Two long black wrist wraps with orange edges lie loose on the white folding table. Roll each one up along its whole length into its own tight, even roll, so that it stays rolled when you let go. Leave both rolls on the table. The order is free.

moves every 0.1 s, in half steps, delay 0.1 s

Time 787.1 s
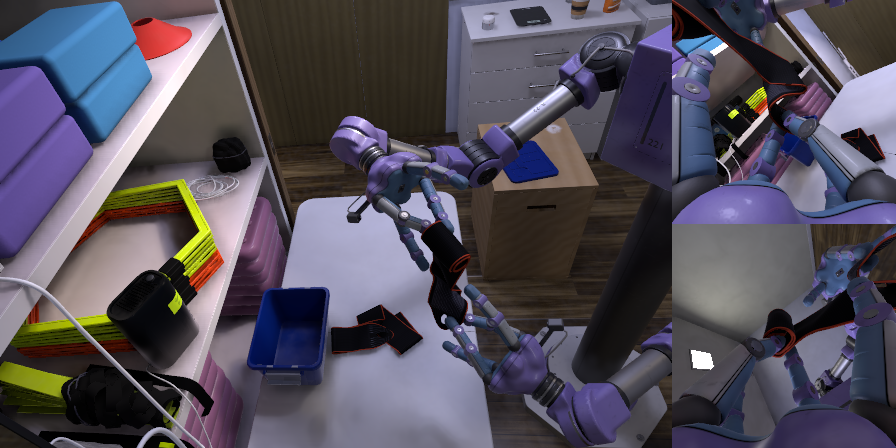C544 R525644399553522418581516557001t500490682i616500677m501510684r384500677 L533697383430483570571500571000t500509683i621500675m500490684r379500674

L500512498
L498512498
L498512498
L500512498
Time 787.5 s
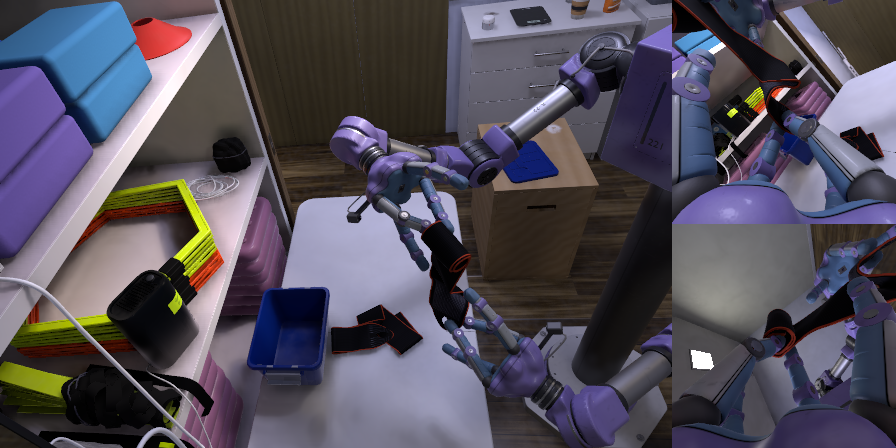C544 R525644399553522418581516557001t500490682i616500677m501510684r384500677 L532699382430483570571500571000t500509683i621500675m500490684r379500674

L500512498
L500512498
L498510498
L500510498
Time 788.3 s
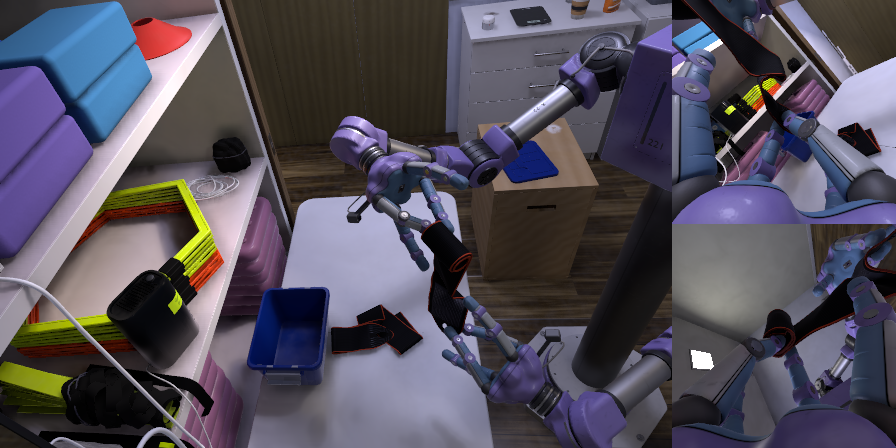C544 R525644399553522418581516557001t500490682i616500677m501510684r384500677 L532704382430483570571500571000t500509683i621500675m500490684r379500674

L500510498
L500512498
L500512498
L498512498
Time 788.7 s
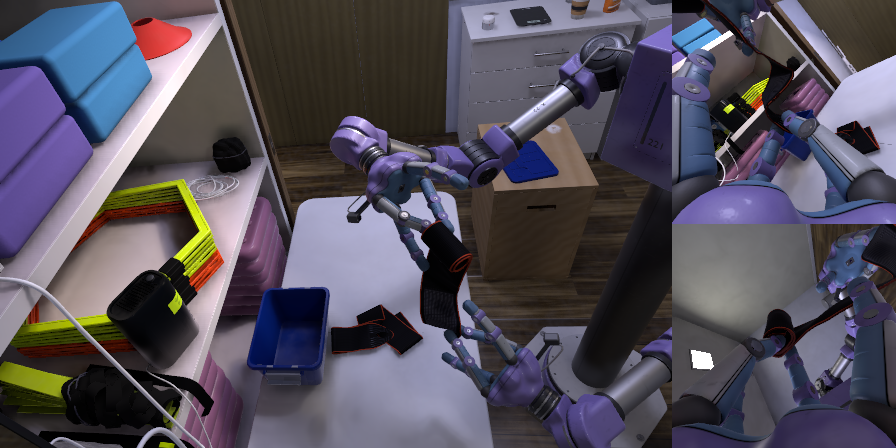C544 R525644399553522418581516557001t500490682i616500677m501510684r384500677 L532707381430483570571500571000t500509683i621500675m500490684r379500674

L498510498
L500512498
L500512498
L500512498
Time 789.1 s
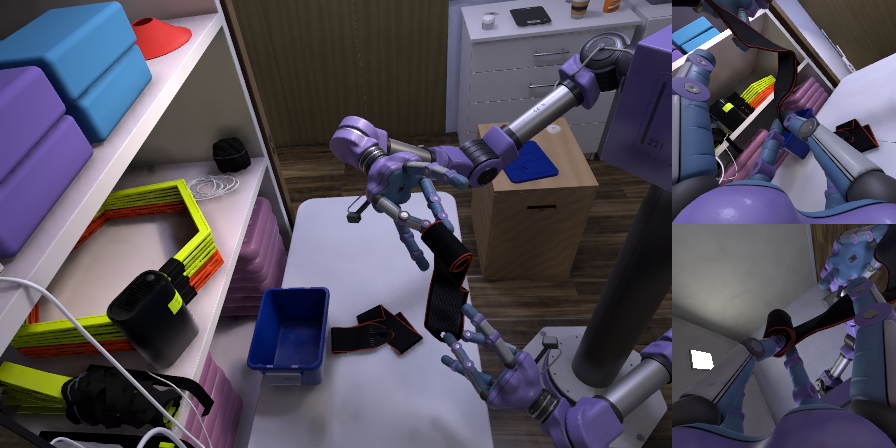C544 R525644399553522418581516557001t500490682i616500677m501510684r384500677 L532709381430483570571500571000t500509683i621500675m500490684r379500674

L500510498
L500512498
L500512498
L498512498
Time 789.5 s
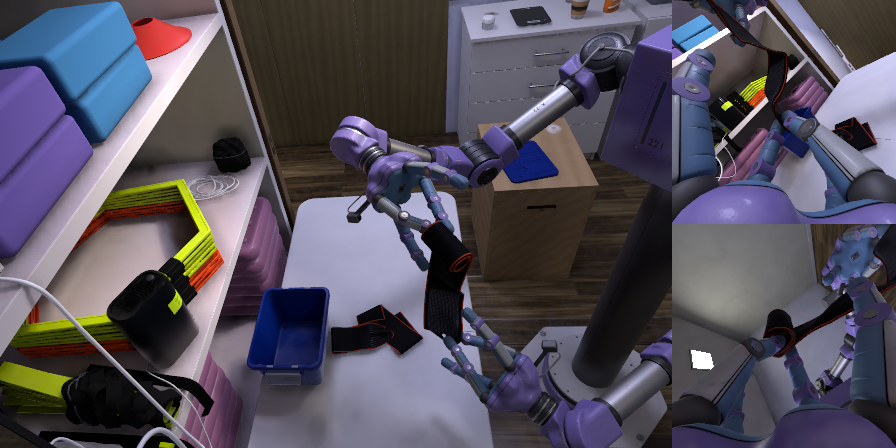C544 R525644399553522418581516557001t500490682i616500677m501510684r384500677 L532711380430483570571500571000t500509683i621500675m500490684r379500674

L500512498
L500512498
L500512498
L498510498
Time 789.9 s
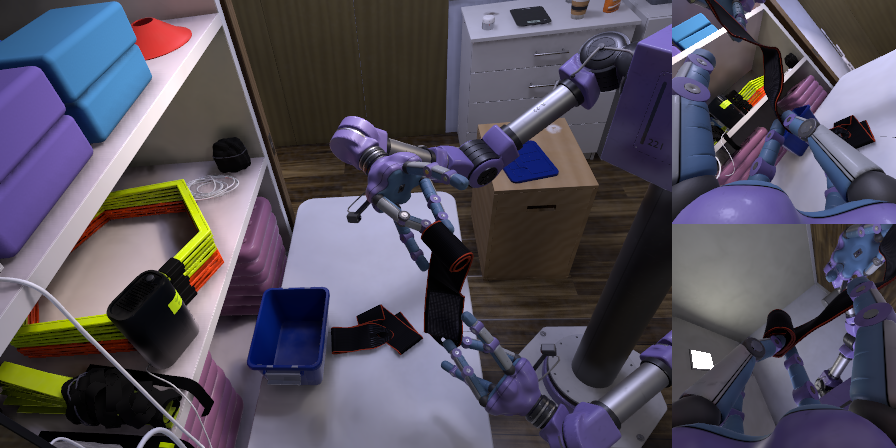C544 R525644399553522418581516557001t500490682i616500677m501510684r384500677 L532714380430483570571500571000t500509683i621500675m500490684r379500674

L498512498
L500512498
L500510498
L500510498
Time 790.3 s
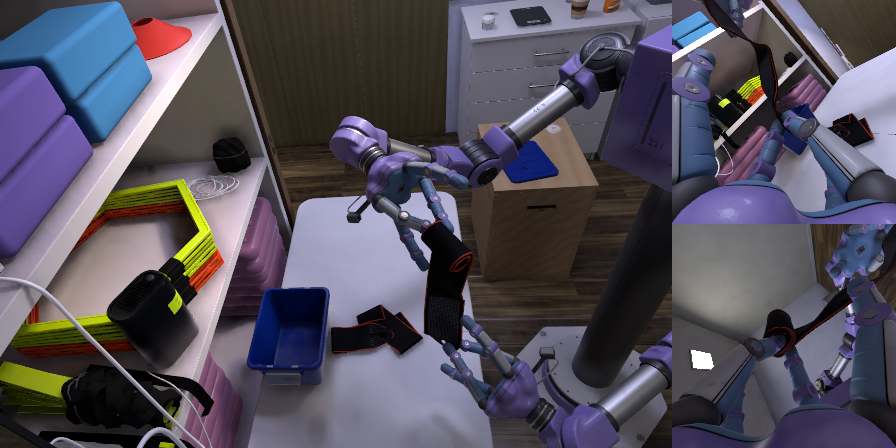C544 R525644399553522418581516557001t500490682i616500677m501510684r384500677 L531717380430483570571500571000t500509683i621500675m500490684r379500674

L500512498
L500512498
L498512498
L498512498
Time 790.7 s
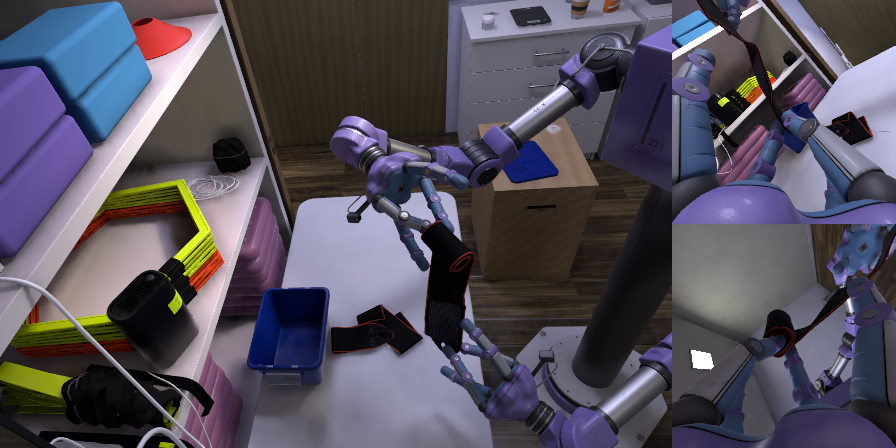C544 R525644399553522418581516557001t500490682i616500677m501510684r384500677 L531719379430483570571500571000t500509683i621500675m500490684r379500674

L500512498
L500510498
L500506498
hold
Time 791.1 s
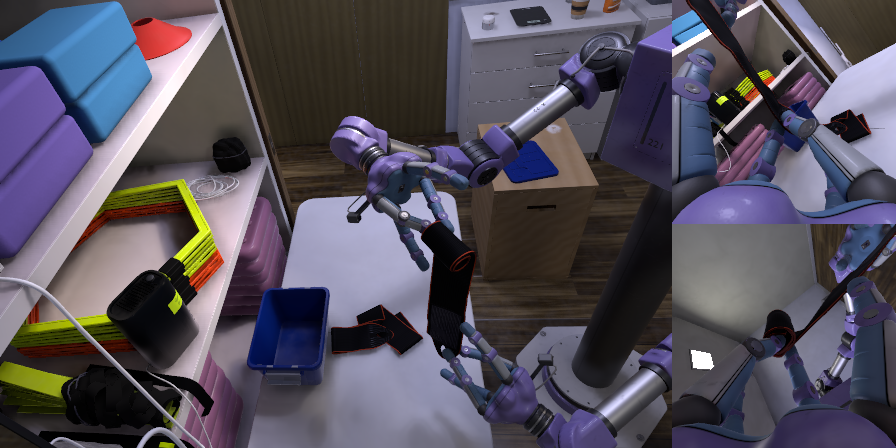C544 R525644399553522418581516557001t500490682i616500677m501510684r384500677 L531721379430483570571500571000t500509683i621500675m500490684r379500674

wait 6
Lt500489494i501500499m500515493r499500500
Lt500497497i509500495m500508496r491500495
Lt500507498i519500488m500494498r484500490
Lt500511497i520500487m500489496r480500486
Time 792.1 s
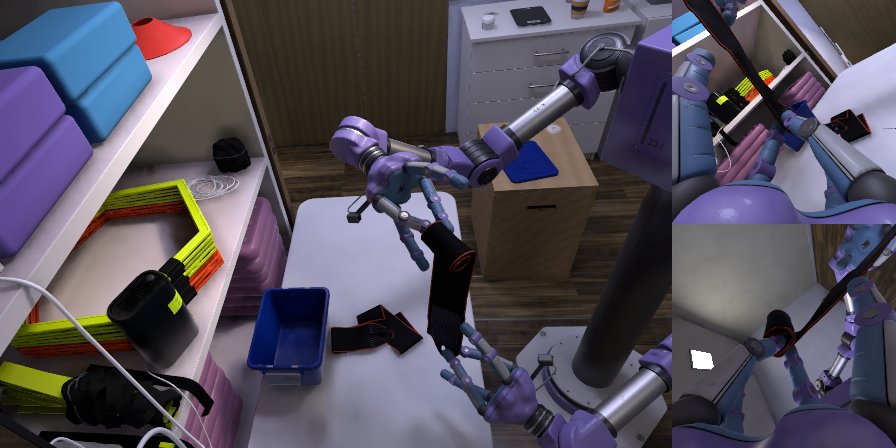C544 R525644399553522418581516557001t500490682i616500677m501510684r384500677 L531721379430483570571500571000t500510683i623500673m500491683r377500673

Lt500513498i517500487m500490494r484500488
Lt500509498m500483499r489500492
Lt500503499m500492500
Lm500496501
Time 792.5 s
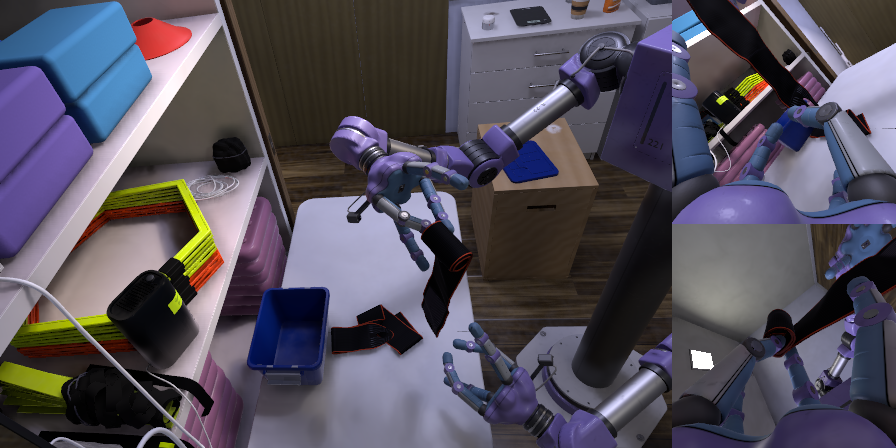C544 R525644399553522418581516557001t500490682i616500677m501510684r384500677 L531721379430483570571500571021t500522680i644500659m500482678r356500659

Lt500499500
hold
L502500498
L507502491
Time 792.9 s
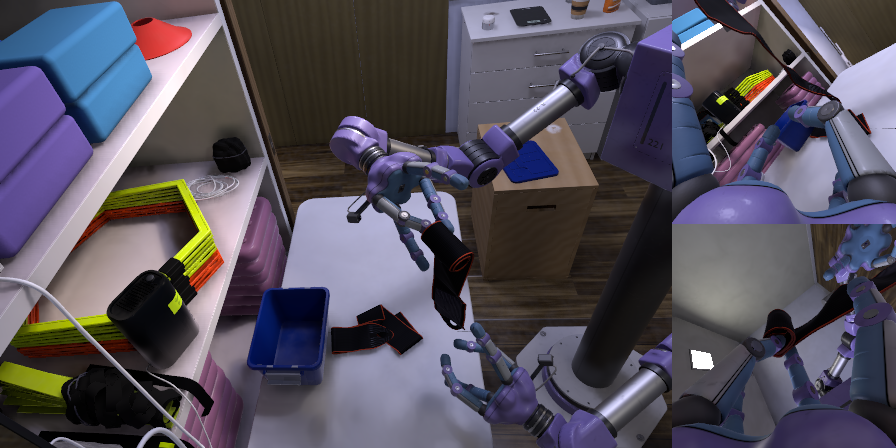C544 R525644399553522418581516557001t500490682i616500677m501510684r384500677 L531721379430483570571500571025t500522679i646500657m500478679r354500657

L517504485
L524506476
L528502472494500504500
L526486470479500514500
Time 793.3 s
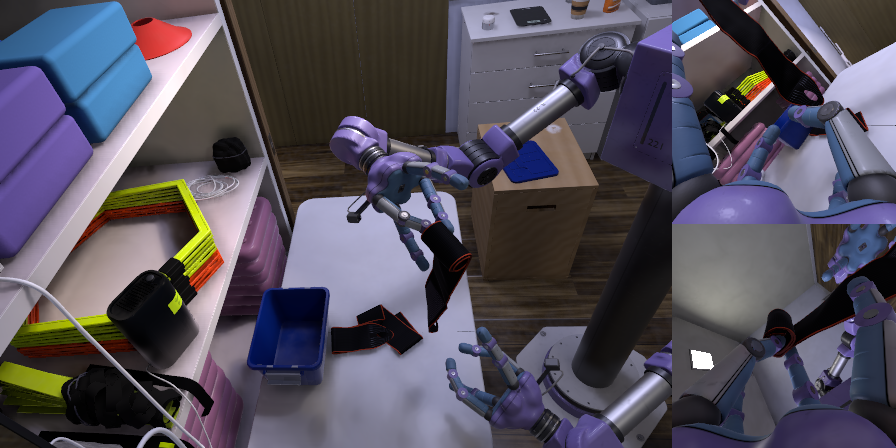C544 R525644399553522418581516557001t500490682i616500677m501510684r384500677 L533722376430483569571500571024t500522679i646500657m500478679r354500657

L522464472462502527500
L520442474441506545500
L518428476428508558500
L515420483423512564500
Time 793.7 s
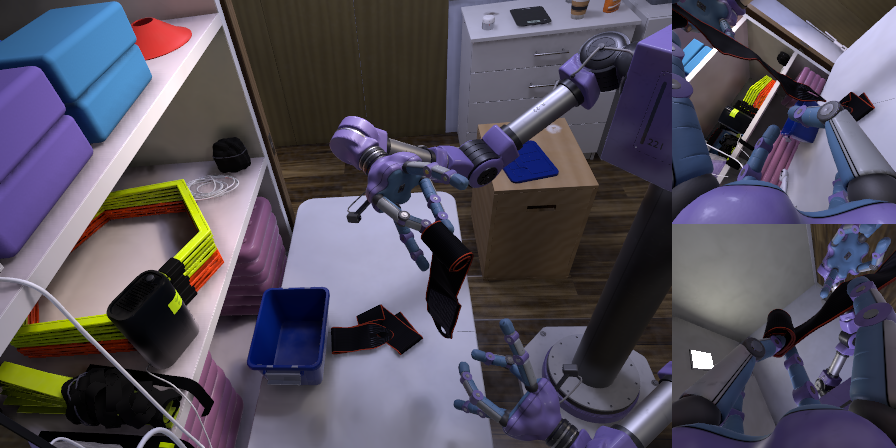C544 R525644399553522418581516557001t500490682i616500677m501510684r384500677 L539715370434489574568533566024t500522679i646500657m500478679r354500657

L511420487423514566500
L507422491427516568500
L506422496429514570500
L504422502429512572500
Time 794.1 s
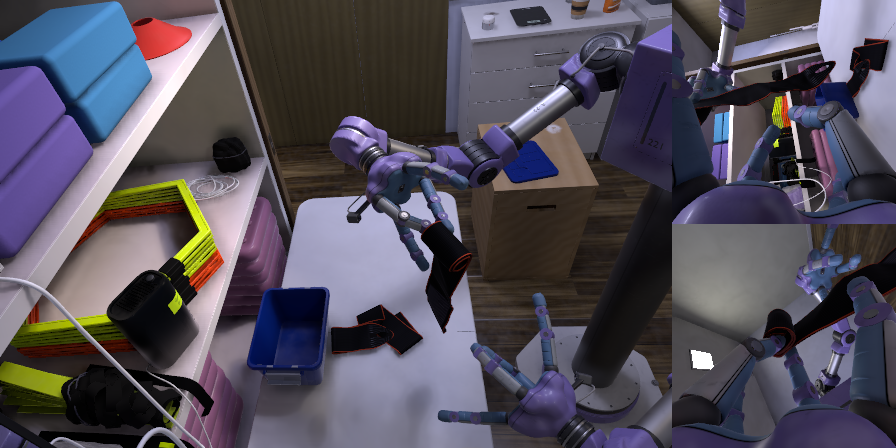C544 R525644399553522418581516557001t500490682i616500677m501510684r384500677 L542701367442501582546583531024t500522679i646500657m500478679r354500657

L504422506431512572500
L503422508438512575500
L499424508444514581500
L499426510446514582500
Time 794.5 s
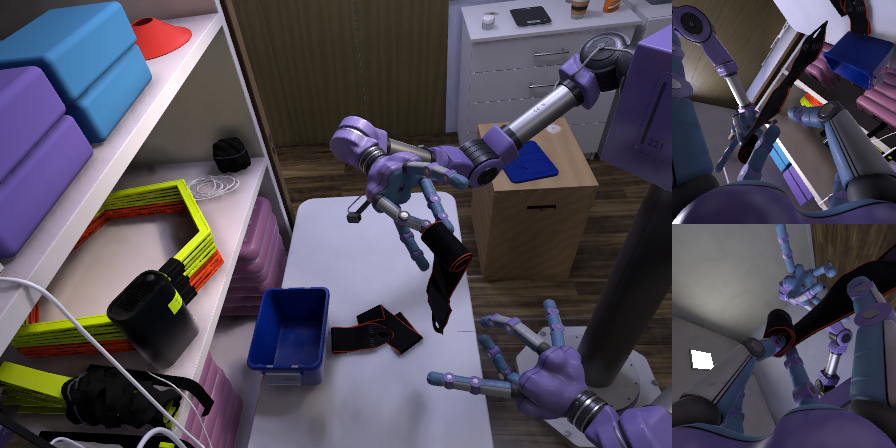C544 R525644399553522418581516557001t500490682i616500677m501510684r384500677 L543683368446515583488596475024t500522679i646500657m500478679r354500657

L497424512448514582500
L497424514448514580500
L495422514446514580500
L495424516446514582500
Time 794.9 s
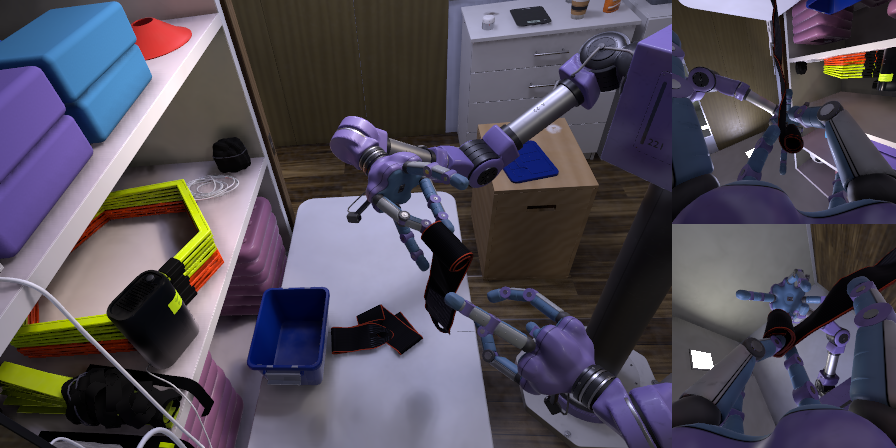C544 R525644399553522418581516557001t500490682i616500677m501510684r384500677 L543669370446514583440563450024t500522679i646500657m500478679r354500657

L497428514450514578500
L497444510461510561500
L499460508473506542500
L498482504486504521500
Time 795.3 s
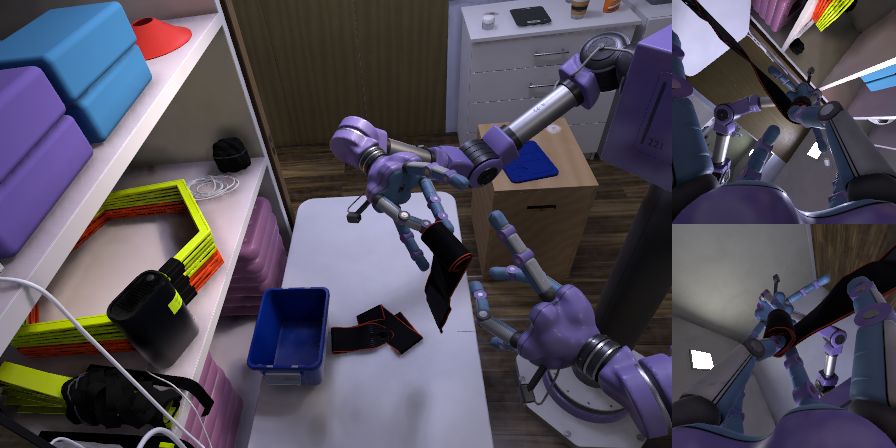C544 R525644399553522418581516557001t500490682i616500677m501510684r384500677 L542652373446514583416494446024t500522679i646500657m500478679r354500657

hold
hold
hold
hold
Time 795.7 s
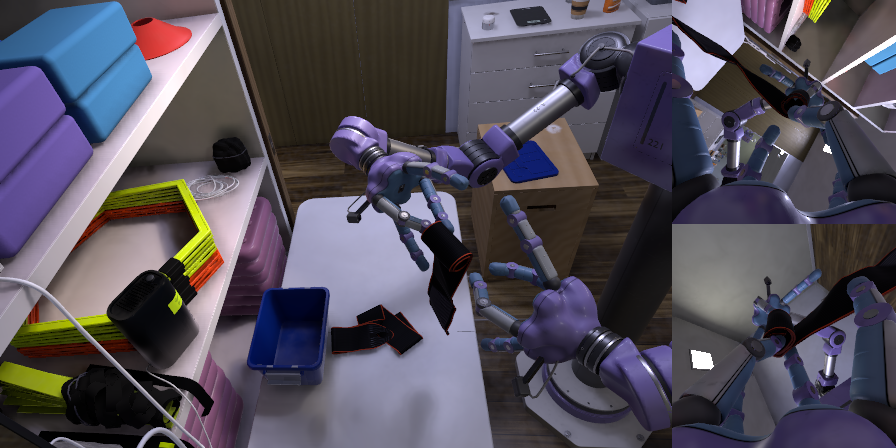C544 R525644399553522418581516557001t500490682i616500677m501510684r384500677 L542650374446515583416482449024t500522679i646500657m500478679r354500657

hold
hold
hold
hold
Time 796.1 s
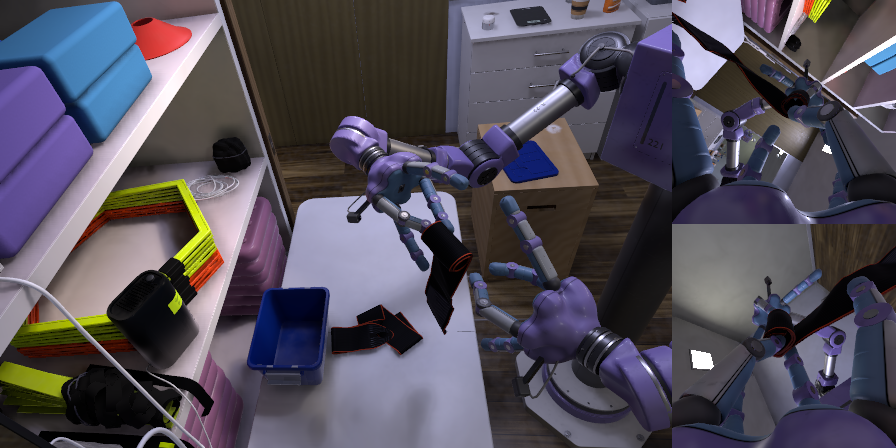C544 R525644399553522418581516557001t500490682i616500677m501510684r384500677 L542650374446514583416482448024t500522679i646500657m500478679r354500657

hold
hold
hold
hold
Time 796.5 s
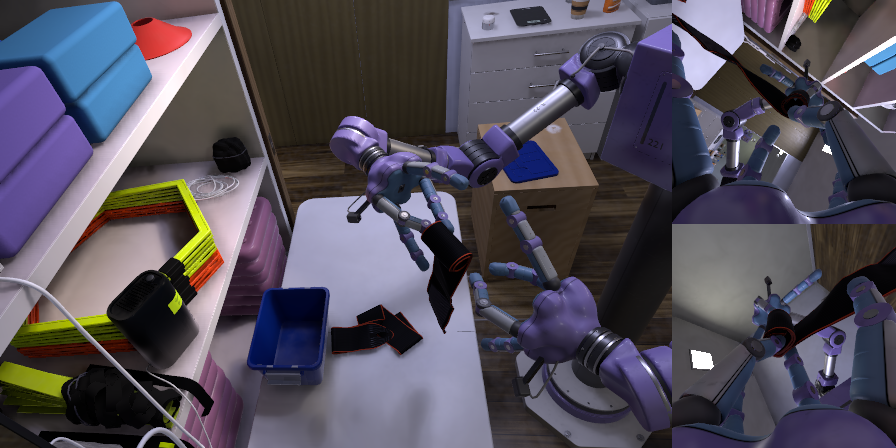C544 R525644399553522418581516557001t500490682i616500677m501510684r384500677 L542650374446514583416483448024t500522679i646500657m500478679r354500657

hold
hold
hold
hold
